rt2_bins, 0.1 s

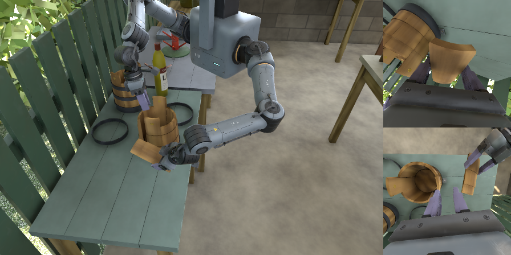R 523 68 334, -9 25 -96, 65 75 13, 30. L 580 212 176, 2 -74 -67, 90 31 -31, 73. Base. Camera 988 820 970, -52 -54 -66, -72 70 -1

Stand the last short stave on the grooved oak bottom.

0 132 129 131 135 128 132 173 125 124 137 115 130 121 83 128 128 128
